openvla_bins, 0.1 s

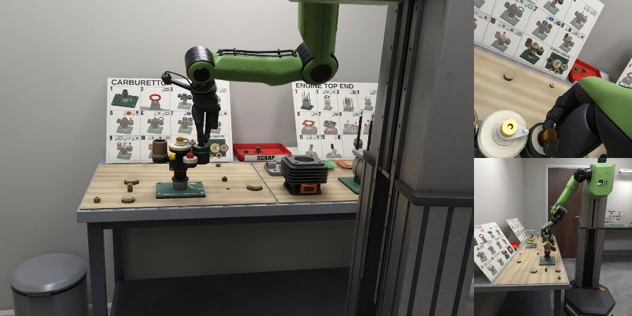R -94 -51 1153, -5 97 22, 17 -21 96, 8, tips 12 34 124, 24 58 125, 6 56 123, -10 41 57. Base. Camera 414, 4 -96 -27

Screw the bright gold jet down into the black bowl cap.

128 128 128 128 132 129 0 126 123 130 128 130 129 128 130 129 128 128 128 128 128 128
